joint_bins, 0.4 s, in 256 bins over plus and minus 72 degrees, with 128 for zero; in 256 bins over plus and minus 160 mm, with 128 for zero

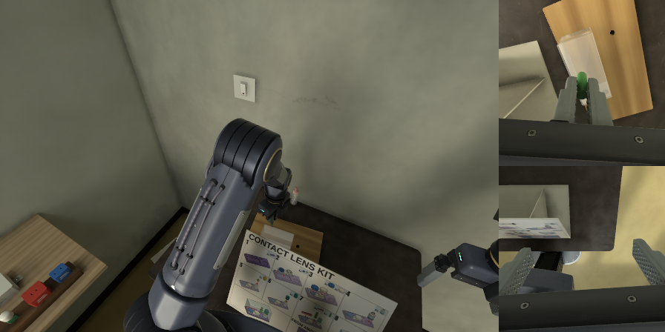R joints -26 -3 -23 113 -22 73 9, 338 -278 1120, 0 0 -100, 0 -100 0, 110. L joints -29 54 -32 95 8 39 69, 499 140 890, 1 0 -100, 93 -38 1, 11. Torso joints 572. Base. Camera 48 32 1590, 66 29 -69, 40 -91 0

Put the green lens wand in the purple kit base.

128 128 128 128 128 128 128 255 143 108 128 146 116 121 97 1 128 128 128 128
